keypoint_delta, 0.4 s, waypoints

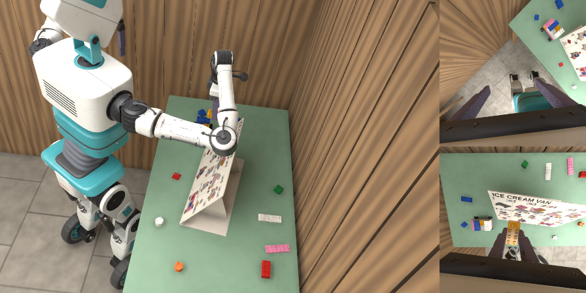R 104 1101 1181, 0 100 -1, -22 -1 -97, 30. L -335 986 1409, 0 100 0, 78 0 -62, 128. Base. Camera 2182, 8 74 67, 99 -11 0

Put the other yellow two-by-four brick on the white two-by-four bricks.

R473615613492499474508500530 L500500501500500500500501500 B500500500
